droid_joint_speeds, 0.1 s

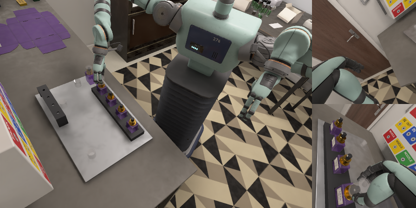R joints 29 107 -41 128 77 -34 43, 414 -351 116, 0 1 -100, 94 33 1, 23, tips 12 19 105, 22 55 105, 5 56 105. L joints 99 90 -53 132 123 -106 101, 414 227 355, 0 0 -100, -100 0 0, 81, tips 13 10 103, 18 -89 104, 3 -90 105. Torso joints 228. Base. Camera 905 119 784, -60 -22 -77, -49 86 14

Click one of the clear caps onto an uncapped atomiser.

[-0.03, -0.08, -0.02, -0.04, -0.10, 0.00, 0.02, 0.90, 0.000, 0.000, 0.000, 0.000, 0.000, 0.000, 0.000, 0.000, 0.000, 0.00, 0.00, 0.00, 0.00, 0.00, 0.00, 0.00, 0.00, 0.000, 0.000, 0.000, 0.000, 0.000, 0.000, 0.000, 0.000, 0.000, 0.000, 0.000, 0.000, 0.00]
